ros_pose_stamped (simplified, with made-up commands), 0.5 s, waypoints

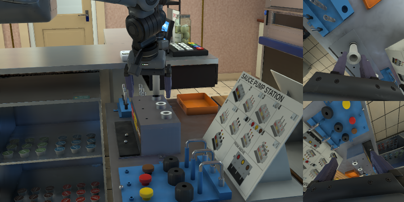R 361 -341 280, 11 35 -93, -95 30 0, 94. L 456 103 238, 0 1 -100, 70 -71 0, 38. Base. Camera 217 -1286 561, 15 94 -31, 99 -16 -2
right_pose: {position: {x: 0.3611, y: -0.3410, z: 0.2802}, orientation: {x: -0.582, y: 0.792, z: 0.108, w: 0.150}}
right_gripper: {position: 0.0940}
left_pose: {position: {x: 0.4565, y: 0.1029, z: 0.2384}, orientation: {x: -0.925, y: -0.380, z: -0.001, w: 0.003}}
left_gripper: {position: 0.0381}
base: {forward: 0.0000, left: 0.0000, turn_left: 0.000}

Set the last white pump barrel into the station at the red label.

right_pose: {position: {x: 0.3610, y: -0.3411, z: 0.2802}, orientation: {x: -0.582, y: 0.792, z: 0.108, w: 0.150}}
left_pose: {position: {x: 0.4553, y: 0.1029, z: 0.1919}, orientation: {x: -0.925, y: -0.380, z: -0.001, w: 0.002}}
left_gripper: {position: 0.0333}
base: {forward: 0.0001, left: -0.0001, turn_left: 0.000}
